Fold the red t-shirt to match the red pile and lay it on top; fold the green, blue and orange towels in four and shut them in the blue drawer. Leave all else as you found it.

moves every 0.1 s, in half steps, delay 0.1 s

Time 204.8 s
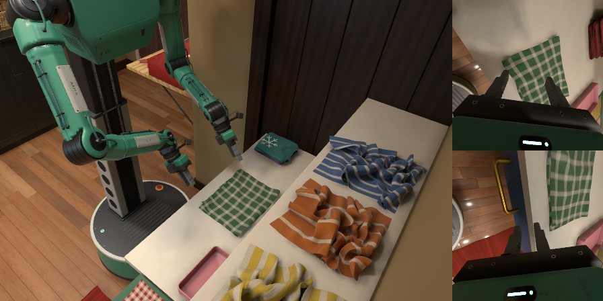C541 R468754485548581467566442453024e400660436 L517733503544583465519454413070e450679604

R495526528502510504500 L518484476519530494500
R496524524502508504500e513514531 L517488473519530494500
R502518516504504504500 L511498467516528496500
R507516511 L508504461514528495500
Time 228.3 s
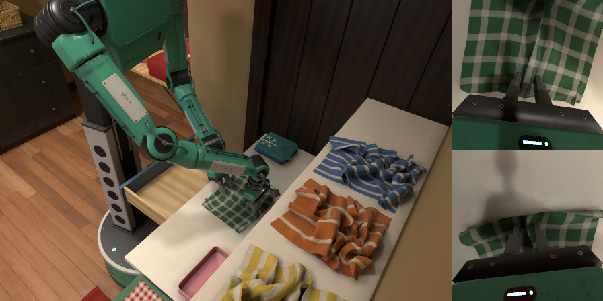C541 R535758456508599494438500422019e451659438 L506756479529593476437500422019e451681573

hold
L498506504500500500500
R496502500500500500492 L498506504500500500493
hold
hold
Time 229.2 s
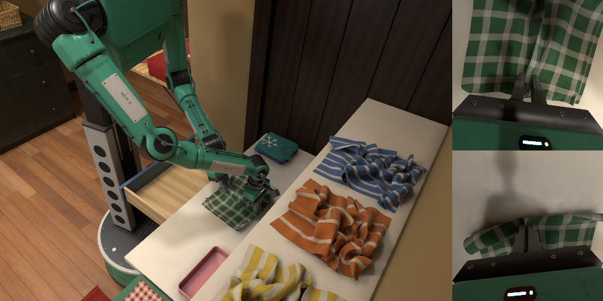C541 R535758456508599494438500422004e451659438 L506756479529593477437500422013e451681573

L498506504500498500494
L498508504502498500494
hold
hold
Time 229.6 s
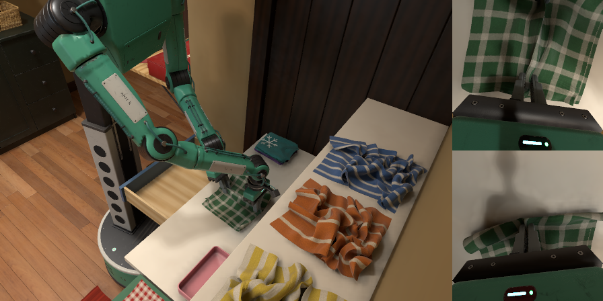C541 R535758456508599494438500422004e451659438 L506756479530593477438500422012e451681573

L498506504500500502500
hold
hold
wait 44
R498490498 L500490502
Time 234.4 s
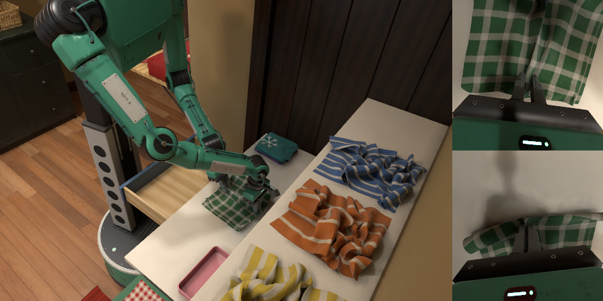C541 R535758456508599494438500422004e451659438 L506756479529593476438500422012e451681573

R498472498 L500470502
R498460500 L498456502
R496452502e495490469 L496454502
R494450503 L496454502
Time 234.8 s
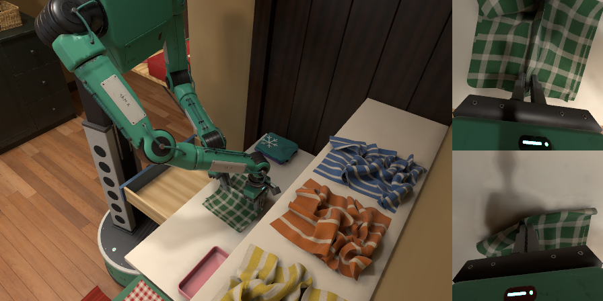C541 R534750456508599494438500422002e449658432 L506748479529593477438500422012e450682575

R494450501 L494454503
R493448505 L491450507
R489444511 L489446511e501500516
R485444513 L487444513
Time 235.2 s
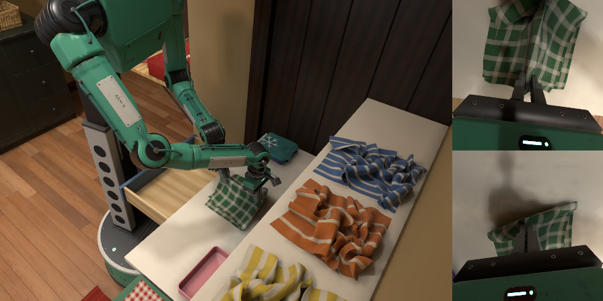C541 R533740457508599494438500422002e446657426 L505738480529593477438500422012e449682578

R485446513 L485446513
R484456517 L482456516502500498500
R482466522502500498500 L482466520504502496500
R482470524504500496500 L482472524
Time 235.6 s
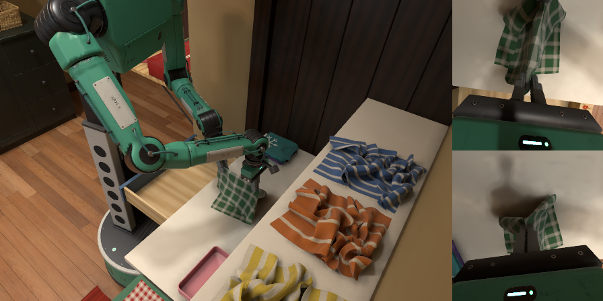C541 R530729460508599494438501422002e444657422 L502728483530593477438501422012e447682581

R484472523 L482472522502500498500
R489484515 L489482513
R495494506e502496496
Re504494496
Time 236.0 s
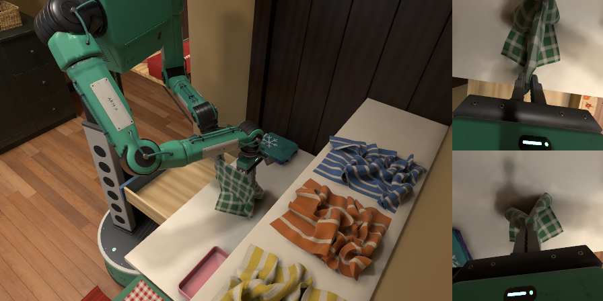C541 R527725464510599496438503422002e442657421 L499723487531593479438503422012e445682584

L498500500
hold
hold
L496498502
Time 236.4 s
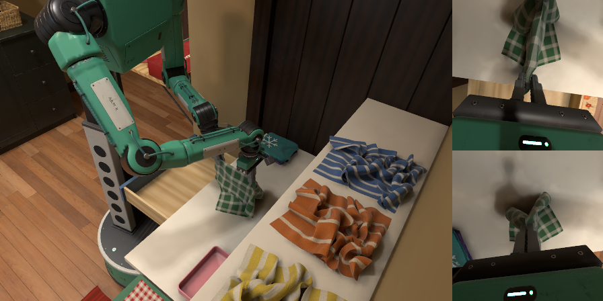C541 R528725464510599496438503422002e443657421 L499723487531593479438503422012e445681584

R496498502 L496500502
hold
L498498502
R500498502
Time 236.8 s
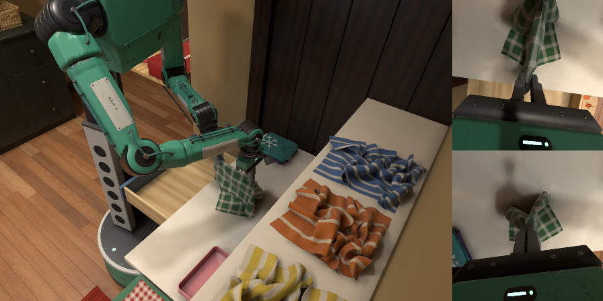C541 R527725464510599496438503422002e442657421 L499723487531593479438503422012e445681584

hold
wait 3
R498498502500500500538
hold
hold
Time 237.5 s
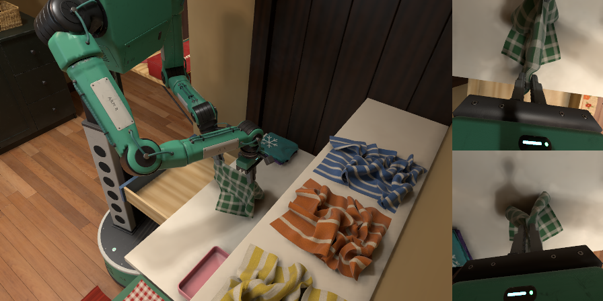C541 R527725464510599496438503422030e443657421 L499723487531593479438503422011e445681584

hold
R498496500
R498484496
R493470485
